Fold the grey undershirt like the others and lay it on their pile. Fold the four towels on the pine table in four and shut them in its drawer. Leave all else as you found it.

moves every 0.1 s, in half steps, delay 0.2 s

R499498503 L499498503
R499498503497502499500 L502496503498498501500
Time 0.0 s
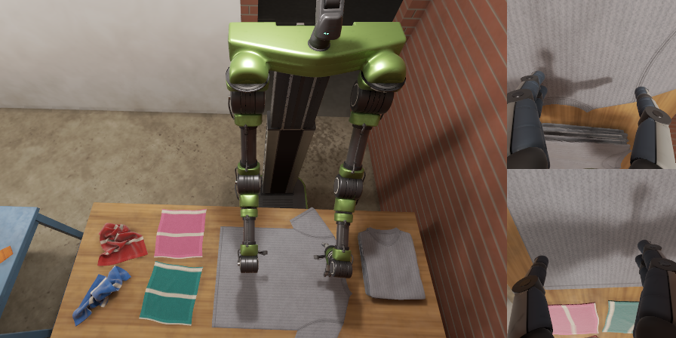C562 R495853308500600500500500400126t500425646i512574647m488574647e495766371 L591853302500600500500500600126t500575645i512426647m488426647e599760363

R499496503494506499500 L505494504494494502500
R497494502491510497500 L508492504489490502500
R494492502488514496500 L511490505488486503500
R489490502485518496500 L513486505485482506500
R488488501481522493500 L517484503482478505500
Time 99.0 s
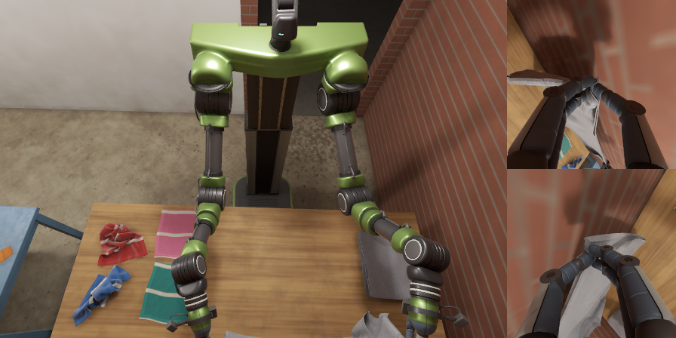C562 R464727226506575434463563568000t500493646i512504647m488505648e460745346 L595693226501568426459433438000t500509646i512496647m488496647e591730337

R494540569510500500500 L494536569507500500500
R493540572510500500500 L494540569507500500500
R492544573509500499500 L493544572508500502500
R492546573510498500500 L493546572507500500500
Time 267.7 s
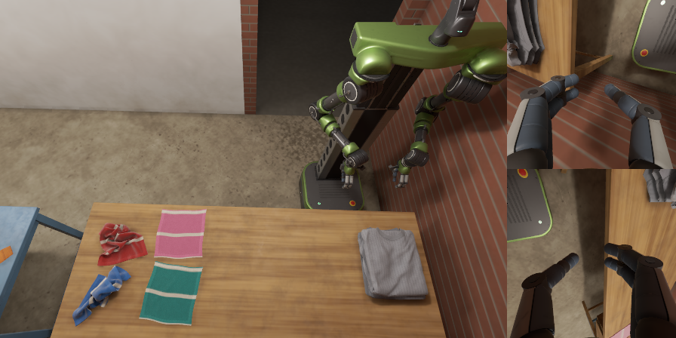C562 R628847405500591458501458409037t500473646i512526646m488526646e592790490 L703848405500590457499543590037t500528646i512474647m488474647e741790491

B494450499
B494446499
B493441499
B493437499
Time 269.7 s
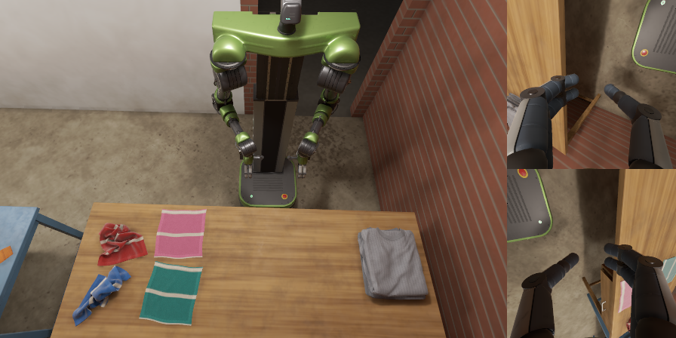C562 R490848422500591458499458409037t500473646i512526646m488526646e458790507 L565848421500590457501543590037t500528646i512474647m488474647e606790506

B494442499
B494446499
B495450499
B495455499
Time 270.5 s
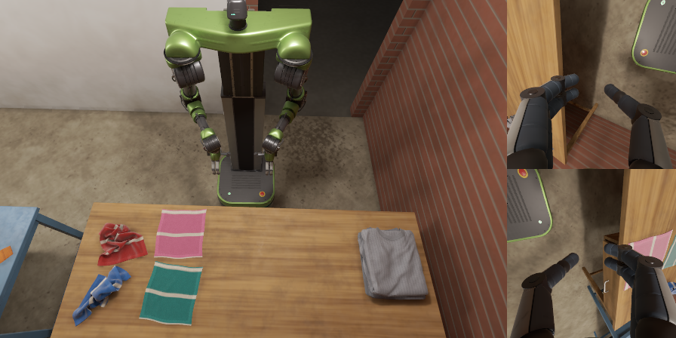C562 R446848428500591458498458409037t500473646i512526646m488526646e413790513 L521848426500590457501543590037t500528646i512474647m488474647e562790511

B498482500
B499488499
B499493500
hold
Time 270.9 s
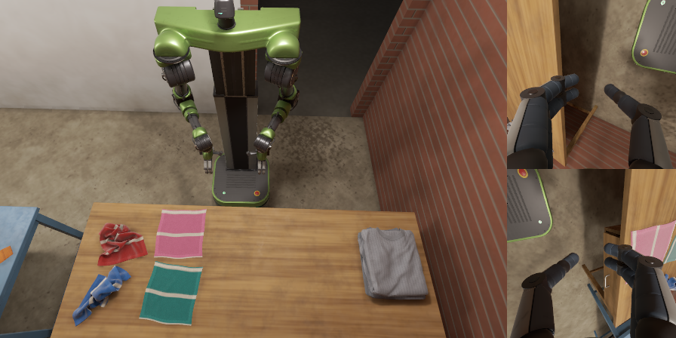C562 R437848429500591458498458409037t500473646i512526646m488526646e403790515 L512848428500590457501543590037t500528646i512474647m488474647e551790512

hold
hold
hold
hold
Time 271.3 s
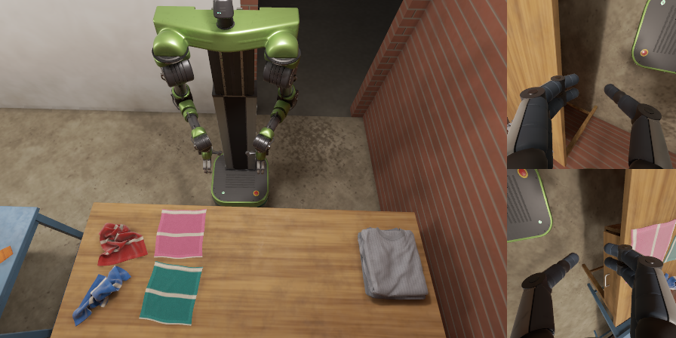C562 R436847429499591458498458409037t500473646i512526646m488526646e401790515 L511848428499590457501543590037t500528646i512474647m488474647e549790513

hold
R500494500 L500494500
R500482500e500482500 L500482500e500482500
R500464500e500464500 L500464500e500464500
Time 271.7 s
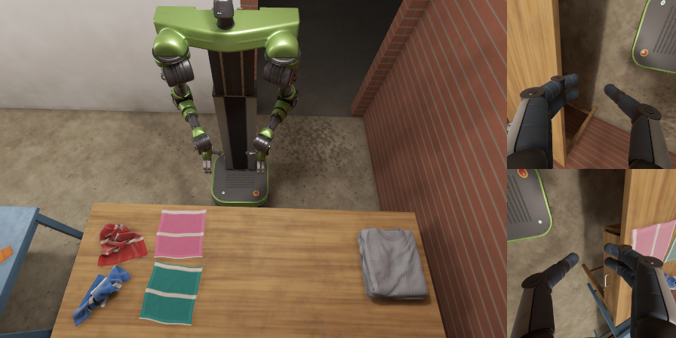C562 R436847429499591458498458409037t500473646i512526646m488526646e401790515 L511848428499590457501543590037t500528646i512474647m488474647e549790513

R500454500e500450500 L500454500e500450500
R500456500e500452500 L500456500e500452500
R500470500e500466500 L500470500e500466500
R500484500
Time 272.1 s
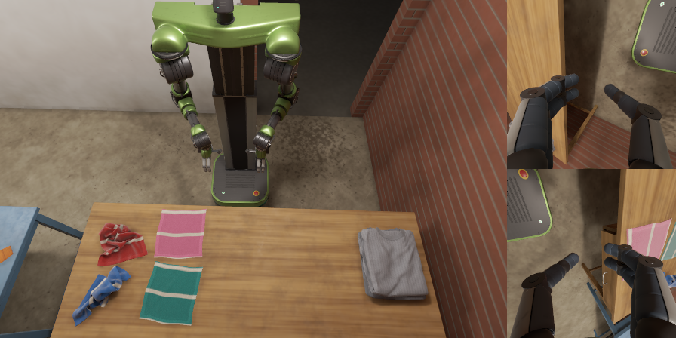C562 R436842429499591458498458409037t500473646i512526646m488526646e401786515 L511842428499590457501543590037t500528646i512474647m488474647e549785513

hold
L500498500
hold
hold
hold
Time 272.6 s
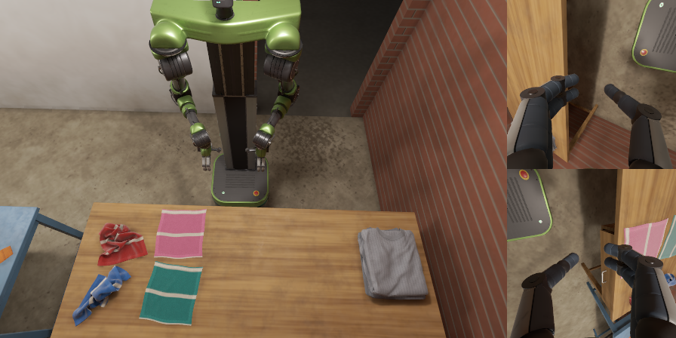C562 R436839429499591458498458409037t500473646i512526646m488526646e401781515 L511839428499590457501543590037t500528646i512474647m488474647e549781513

B502498500
B506492500
B512483500
B518474500
B524466500
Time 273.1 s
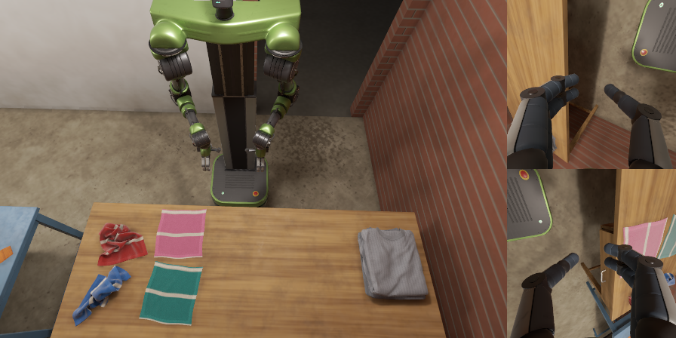C562 R435838428499591458498458409037t500473646i512526646m488526646e400781514 L510839427499590457501543590037t500528646i512474647m488474647e548781512

B529459500
B534453500
B537448500
B540444500
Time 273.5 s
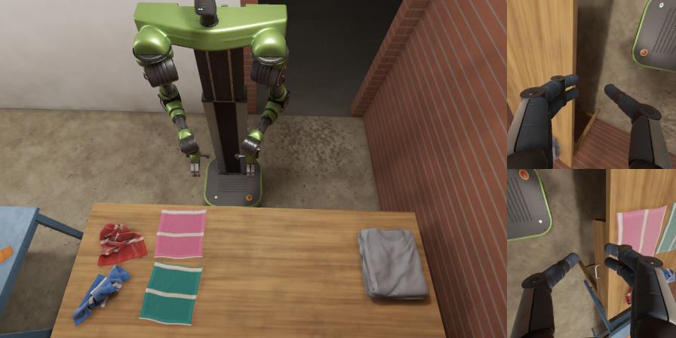C562 R419839418499591458498458409037t500473646i512526646m488526646e387781505 L494839416499590457501543590037t500528646i512474647m488474647e535781503

B541442500
B542442500
B541443500
B540444500
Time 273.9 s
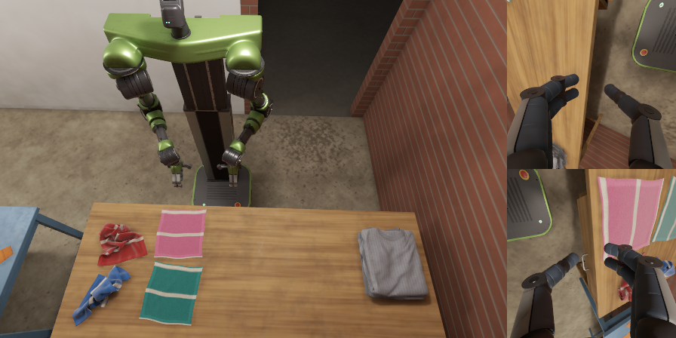C562 R396839402499591458498458409037t500473646i512526646m488526646e364781489 L471839400499590457501543590037t500528646i512474647m488474647e512781487

B537447500
B534452500
B530458500
B526464500
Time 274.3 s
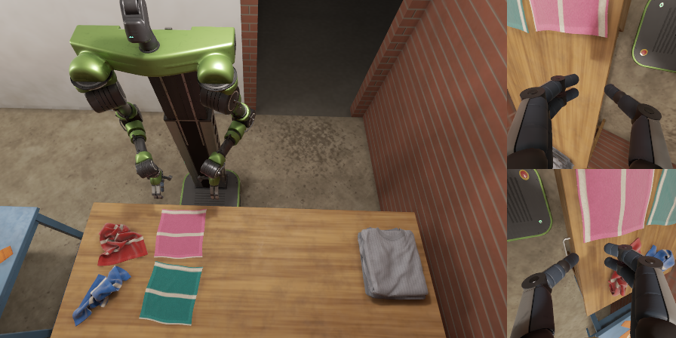C562 R372839386500591458498458409037t500473646i512526646m488526646e340781474 L447839384499590457501543590037t500528646i512474647m488474647e489781471

B520472500
B514481500
B507490500
hold
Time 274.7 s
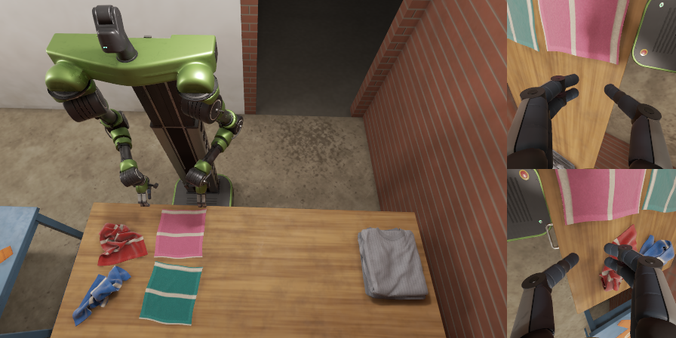C562 R358839376500591459498459409037t500473646i512526646m488526646e325781463 L433839375500590457501543590037t500528646i512474647m488474647e473781461

hold
hold
hold
hold
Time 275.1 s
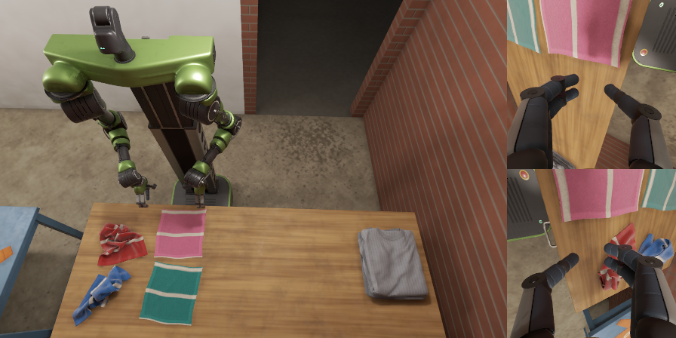C562 R357839376499591458498458409037t500473646i512526646m488526646e322781461 L432839374499590457501543590037t500528646i512474647m488474647e470781459

hold
R506502484t500503499i500499500m500499500 L494502485t500497499i500502499m500502499
R519506468t500506498i500496499m500496499 L491504470t500494498i500504499m500505499
R531510443500498500500t500502500i500499500m500499500 L489510447500498500500t500498500i500501500m500502500
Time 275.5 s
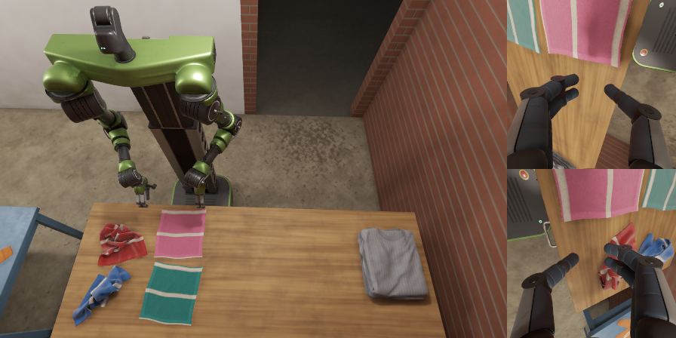C562 R357839375499591458498458409037t500473646i512526646m488526646e322781461 L432839374499590457501543590037t500528646i512474647m488474647e471781459

R539516425t500499500 L485516431t500501501m500499501
R542522411500498500500t500497501 L481522419
R543528406500498500500 L479526413502498499500
R539532404 L482530409
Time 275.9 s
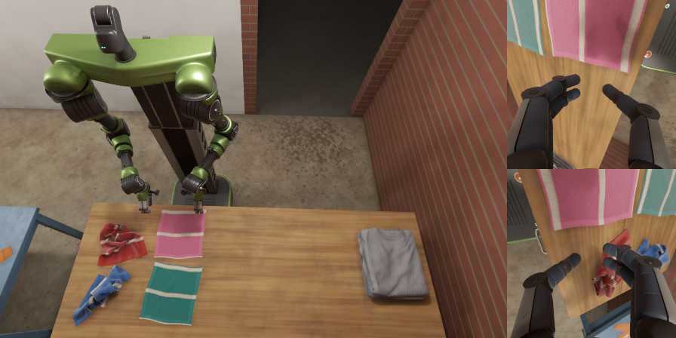C562 R362841366500591458499458409033t500475645i512525646m488525646e325786453 L430841365500590457500543590033t500525645i512475646m488476647e466784453

R535534406500498500500 L484532409
R529536408 L487536410500498500500
R525540408500496500500 L491538412
R518542408503496501500 L494540412506498501500
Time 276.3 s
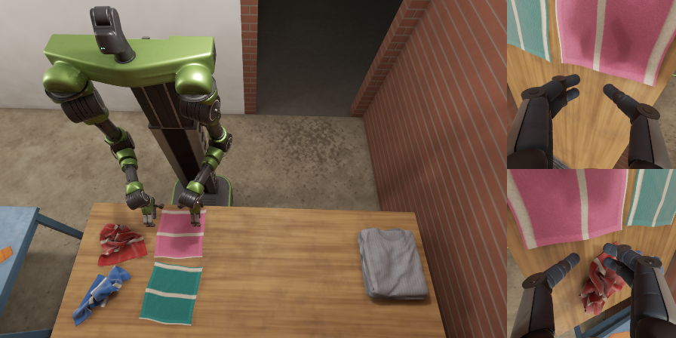C562 R369846349500591459500459409034t500474645i512525646m488525646e333791437 L427847350500591458500542591034t500526646i512475646m488475647e459790439

R510544408509498499500 L497542413510498500500
R503548408519500499500 L498548412522498500500
R502554410529500500500 L501554412529500500500
R500556415534500501500 L500556415534500501500
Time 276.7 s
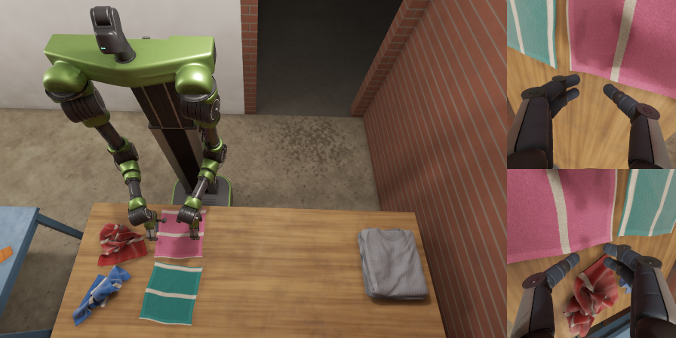C562 R372854334501592461501461408034t500474645i512525646m488525646e340792422 L426854334501592461499539592034t500526646i512475646m488475647e452792424

R502556421534500501500 L501556420534500501500
R501548437529500500500 L502548436529500500500
R500538454522500500500 L502538453522500500500
R500522476514500500500 L500522476513500501500
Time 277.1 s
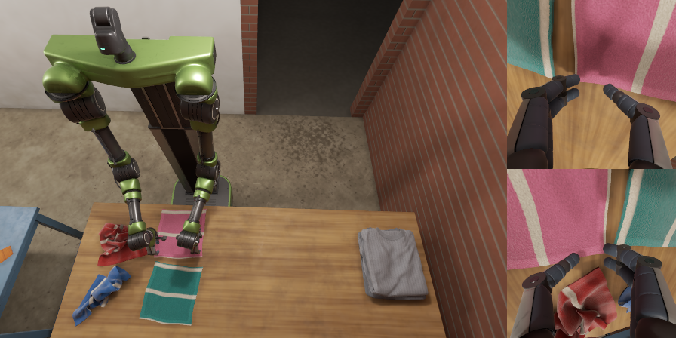C562 R372864319500598480501480402034t500474645i512525646m488525646e347789397 L426864320501598480498520598034t500526646i512475646m488475647e446790400

hold
L500500500
hold
hold
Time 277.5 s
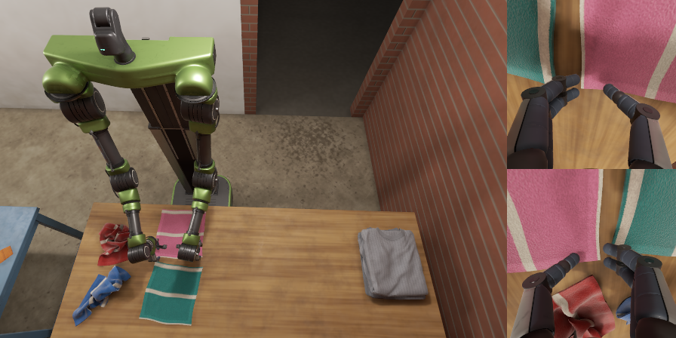C562 R372868314500599488501488401034t500474645i512525646m488525646e350784383 L426868315500599488498512599034t500526646i512475646m488475647e443786386

L500500500
R498508501503500501500 L500508500503500501500
R498512501504500499500 L500516500506500498500
R499514503507498500500 L498524501509500499500
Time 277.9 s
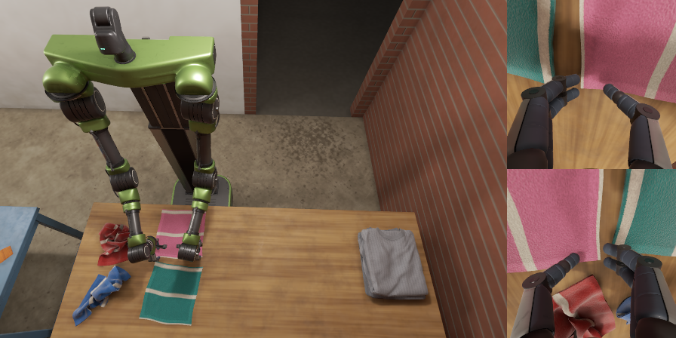C562 R372868314500599488501488401034t500474645i512525646m488525646e350783383 L426868315500599488498512599034t500526646i512475646m488475647e443786386

R499512503507498500500 L498526501509500499500
R499510503508498502500 L499526503508500502500
R498512504507500500500 L501524502507500500500
R499506503 L501518502
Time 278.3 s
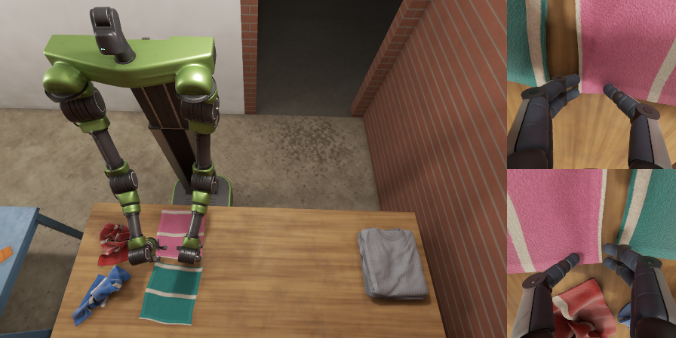C562 R372871314500600492502492400034t500474645i512525646m488525646e351782380 L426873315501600493498507600034t500526646i512475646m488475647e442784381

R499500503
R501498502 L499508503500500500500
R500502500501500502500 L501504502
L501502502t500502501
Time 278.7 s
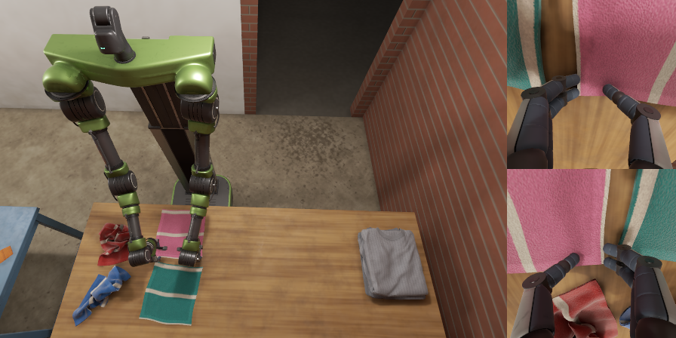C562 R372872315501600495502495400034t500474645i512525646m488525646e352780376 L426874315501600496498504600033t500525645i512475646m488475647e442782377

R500504500
R501504502 L499504503
hold
hold
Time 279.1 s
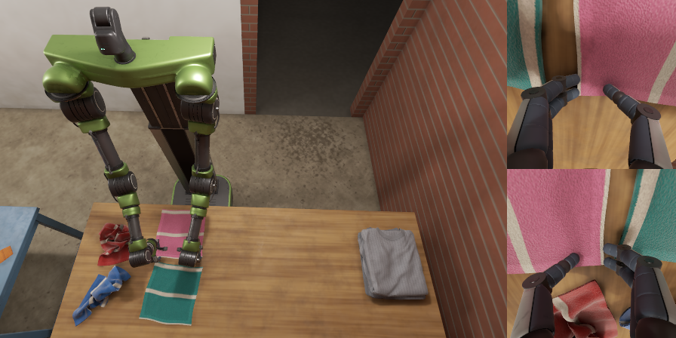C562 R372873315500600496502496400034t500474645i512525646m488525646e352780376 L426874315500600497498503600034t500526645i512475646m488475647e442782377

Lt500502501
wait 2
R498502501
R498504501
hold
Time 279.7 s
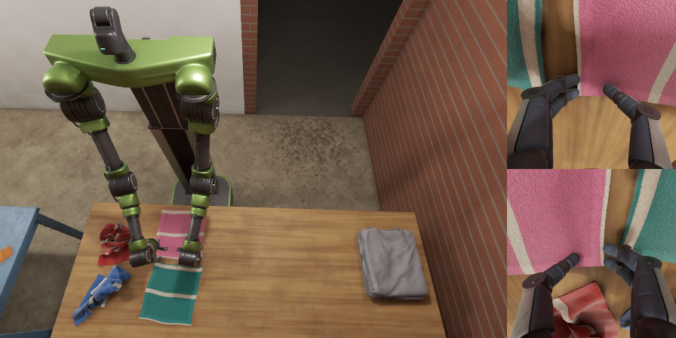C562 R372873315500600495502495400034t500474645i512525646m488525646e352779375 L426874315501600497498503600034t500526645i512475646m488475647e442782377

R499504503 L501502504
hold
L499504503t500503501
Rt500500501
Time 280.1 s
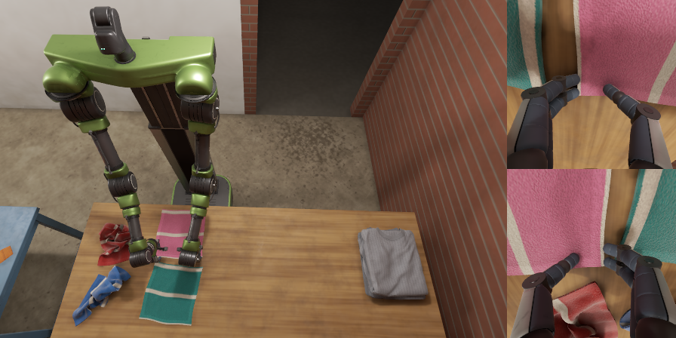C562 R372874315500600496502496400034t500474645i512525646m488525646e352779375 L426874315500600496498504600034t500526645i512475646m488475647e442782377

Lt500503502
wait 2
Lt500503501
hold
Rt500499500
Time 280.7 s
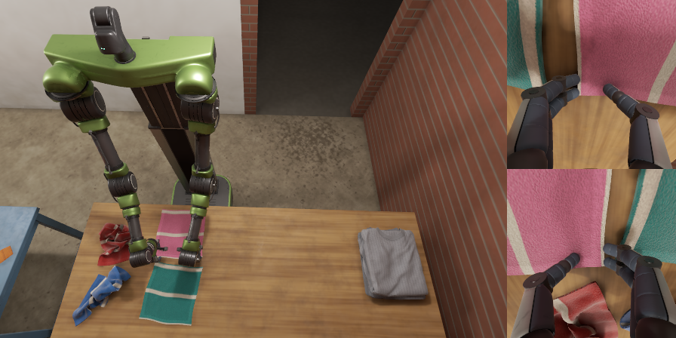C562 R372874315500600496502496400034t500474646i512525646m488525646e352779375 L426873315501600497498503600034t500526646i512475646m488475647e442782377

hold
Rt500505500i500496500m500496500 Lt500494500i500504501m500506500
L501504504i500504500
Ri500495500m500496500 Lt500494499i500505500m500506499
R500504500t500505500i500495500m500496500 Lt500500499i500506500m500506500
Rt500505500m500496500 Lm500506500
Rt500505500i500495500m500496500 Lt500502500i500505500m500505500
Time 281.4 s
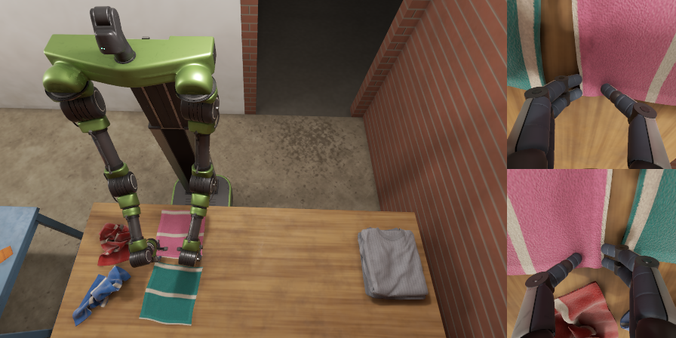C562 R372874315500600496502496400027t500478646i512522646m488522646e352779375 L426874316501600497498503600026t500522646i512478647m488480647e442782377

Rt500505500i500495500m500496500 Li500506500m500506500
Rt500505500m500496500 Li500506500m500506500
R499504503t500505500i500495500m500496500 Lt500501501i500505500m500506500
Rt500504500i500495500m500496500 L501504502i500506500m500506500
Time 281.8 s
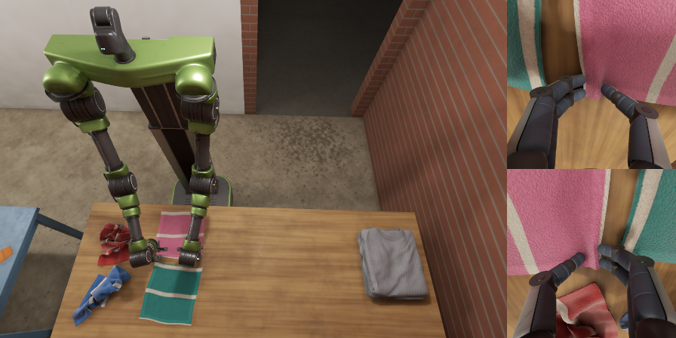C562 R372874315500600496502496400017t500483645i512517646m488517646e352779374 L426874315500600496498504600021t500523645i512484647m488486647e442782377

Rt500504500i500495500m500496500 Li500506500m500506500
Rt500504500i500495500m500496500 Li500506500m500506500
Rt500504500i500495500m500496500 Li500506499m500506499
Rt500504500i500495500m500496500 Li500506499m500506499
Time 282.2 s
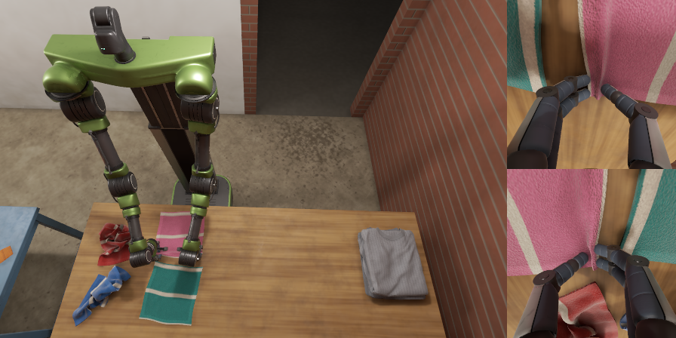C562 R372874315500600496502496400008t500487645i512511647m488513646e352779375 L426874315500600496498504600014t500523645i512490647m488492647e442782377

Rt500499500i500494500m500495500 Li500506500
R498506501i500494500m500495500 Lt500499500i500501500m500501500
Ri500493499m500494500 Lt500489497i500507496m500508496
R498504504t500501500i500493499m500494500 L499502503t500479492i500514492m500516492
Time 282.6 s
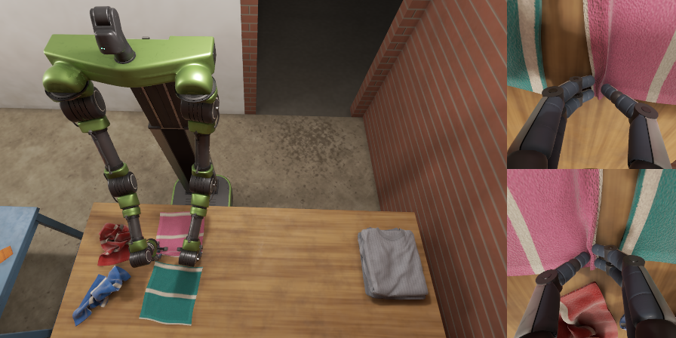C562 R372874315500600496502496400004t500489646i512509647m488510647e352779375 L426874315500600496498504600008t500523645i512497647m488498647e442782377

R499504506t500501500i500498499m500493499 Lt500473488i500519489m500521488
Ri500497499m500497499 L501502502
Rt500512495i500489495m500490495 L501504502
Rt500522489i500481491m500483491
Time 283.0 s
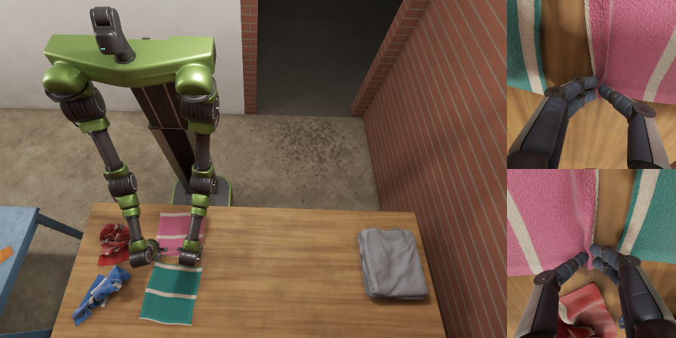C562 R372873314500600495502495400003t500486646i512505648m488506648e352779374 L426874315500600496498504600000t500517643i512501645m488502645e442782377

Rt500528484i500476486m500478487
Ri500477487m500479488 L501502502
Rt500526485
hold
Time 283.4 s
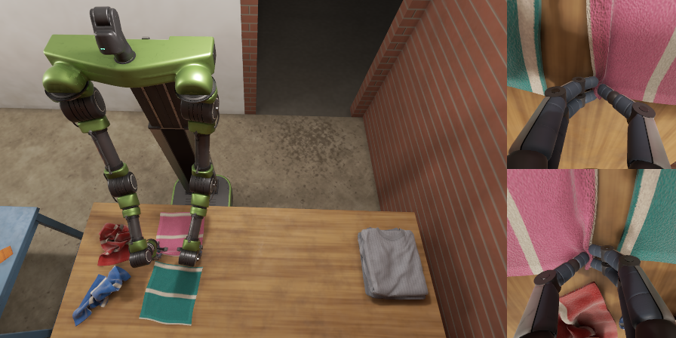C562 R372874314500600495502495400000t500488645i512504647m488504646e352779375 L426874315500600496498504600000t500517643i512501644m488502645e442782377

R499504506 L501504502
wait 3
R498506504 L501502502
hold
R498504504
L501504502
hold
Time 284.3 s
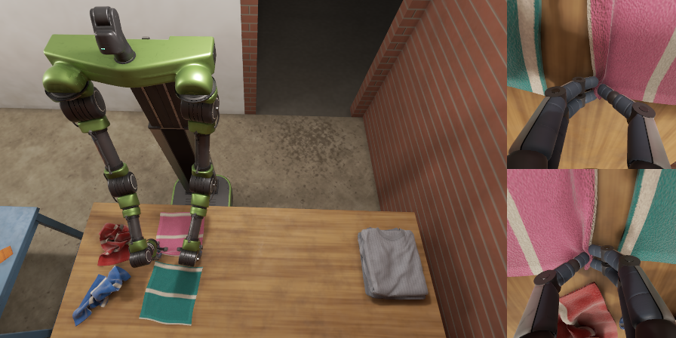C562 R372874314500600495502495400000t500488645i512504647m488504646e352779374 L426874315500600496498504600000t500517643i512501644m488502645e442782377

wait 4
L501502502
hold
hold
R500500510496500501500 L502496506496500501500
R500492517493500500500 L502488513491500501500
R499482527487500499500 L502478525486500500500
R498470533483500500500 L501470533483500500500
R500462539478500500500 L501462540477500499500
R499458544476500500500 L501458545476500500500
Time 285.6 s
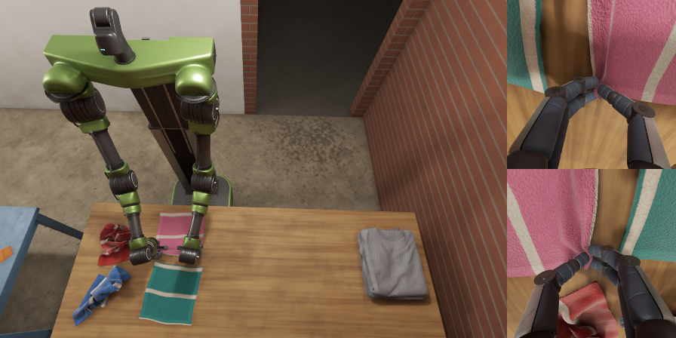C562 R372873316500600492502492400000t500489645i512504647m488504646e351782380 L426873316500600492498508600000t500516643i512501644m488502645e443785383

R498456547476500500500 L501456548474502501500
R499456549476500500500 L501454548476502500500
R499454549476500500500 L499452549476500500500
R499454552476500500500 L500452550476500500500
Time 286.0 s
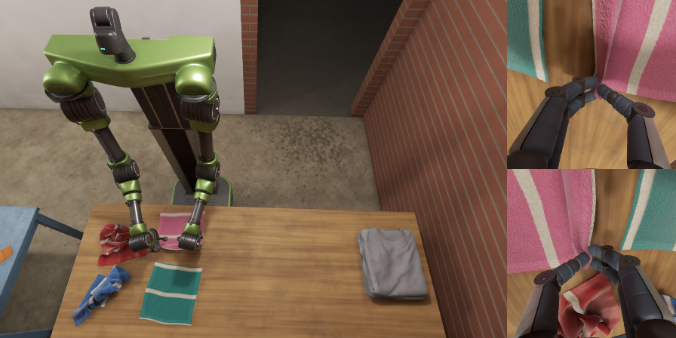C562 R372866323500598479502479402000t500489645i512504647m488504646e347789398 L426866323500598479498521598000t500516643i512501644m488502645e446790400

R499456552476500500500 L500456553476500500500
R498460554476500500500 L500462553476500500500
R498470554476500500500 L500472553476500500500
R498480554477500499500 L498480554476500500500
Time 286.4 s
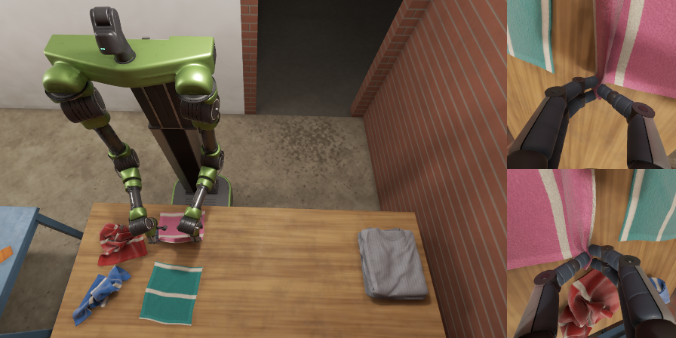C562 R372858330501594465502465406000t500489644i512504647m488504646e342792414 L426858331500594465499535594000t500516643i512501645m488502645e450792417

R498492554477500499500 L499492556477500499500
R499502556480500499500t500525486 L499502556478500500500
R498514557480500499500 L500514558480500499500
R498522557480500499500 L500520558481500501500
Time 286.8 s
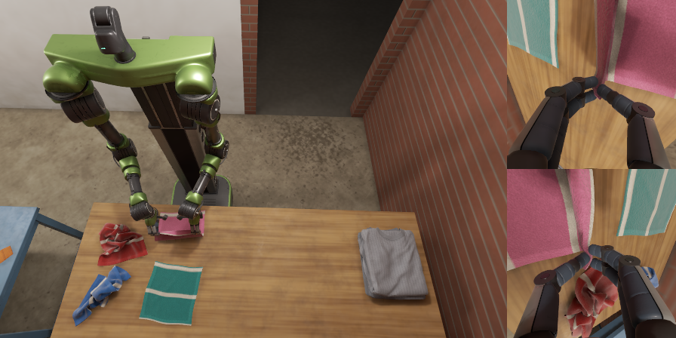C562 R372854339501588453501453412000t500489644i512504647m488504646e336792429 L426854340501588452499548588000t500516643i512501645m488502645e455791432

R498528554481500501500 L501526555481500501500
R499528552483500500500 L500528550484500501500
R499526542487500499500 L499528542486500500500
R498524533490500500500 L500526532490500500500
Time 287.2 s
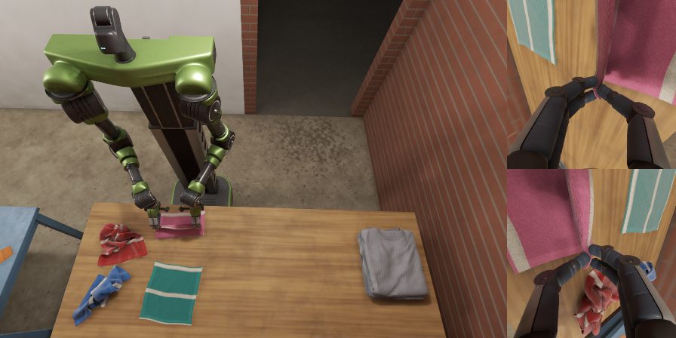C562 R371857348501582443501443418000t500489644i512504647m488504646e329790440 L426856349501582443499557582000t500515643i512501645m488502645e462788443

R499516520 L501516519
L501508509
hold
hold
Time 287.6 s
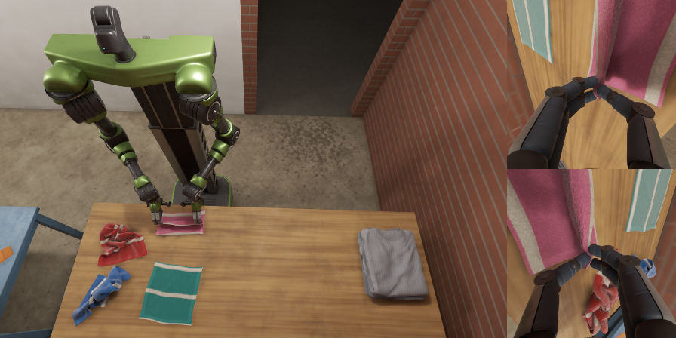C562 R371861354501578437501437422000t500489644i512504647m488504646e324788445 L426861355501578437499563578000t500515643i512501645m488502645e468786448

hold
R498508508497500499500 L498508511496500501500
R498514516493500500500 L499514523493500500500
R498524526490500500500 L499524534490502500500
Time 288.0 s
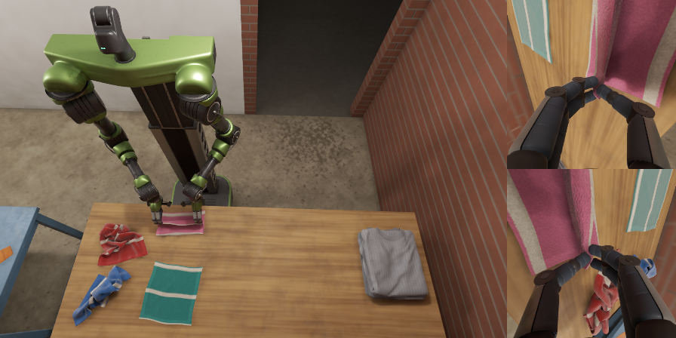C562 R371861355501578437501437422000t500489644i512504647m488504646e323788445 L426861355501578437499563578000t500515643i512501645m488502645e468786448

R499526530487500499500 L498526540488502501500
R498530533487500499500 L498530543487502499500
R498530533487500499500 L496530541488500501500i500517490
R499528530490500500500 L497530538490500500500
